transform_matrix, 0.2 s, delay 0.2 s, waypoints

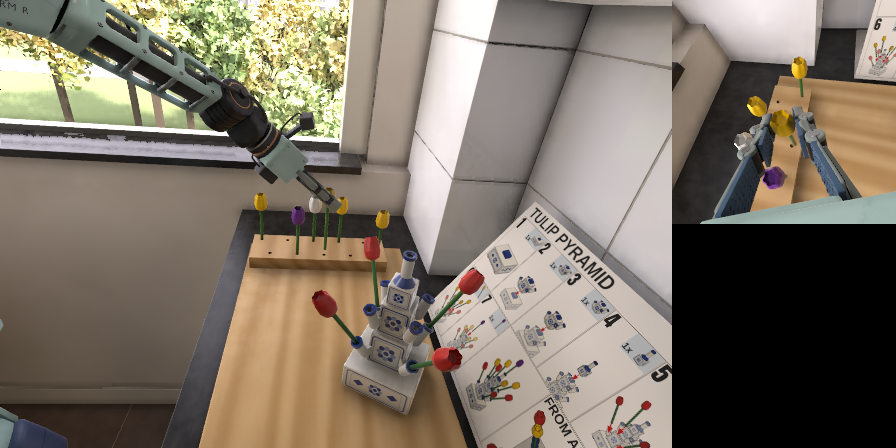R 696 197 1111, 70 7 -71, 12 -99 2, 26. Base. Camera 447 -464 1468, 33 80 -51, 94 -34 8
matrix: 0.704 0.123 0.700 0.696 0.102 -0.992 0.072 0.197 0.703 0.021 -0.711 1.111; gripper: 0.026
base: 0.000 0.000 0.000

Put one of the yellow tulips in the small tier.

matrix: 0.705 0.047 0.707 0.684 0.115 -0.992 -0.049 0.135 0.700 0.115 -0.705 1.164; gripper: 0.018
